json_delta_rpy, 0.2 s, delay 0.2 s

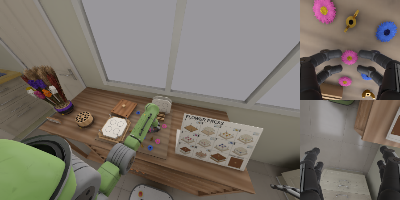R 237 -553 153, 0 0 -100, 98 22 0, 126, tips 18 -74 147, 18 74 147, -18 74 147, -18 -74 147. L 511 111 20, 0 0 -100, -26 97 0, 31, tips 18 24 131, 18 -23 130, -18 -23 131, -18 23 130. Base. Camera 112 19 759, 69 18 -70, 25 -97 0

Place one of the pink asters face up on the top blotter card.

{"left": {"position": {"x": -0.4, "y": 0.4, "z": -0.4}}}
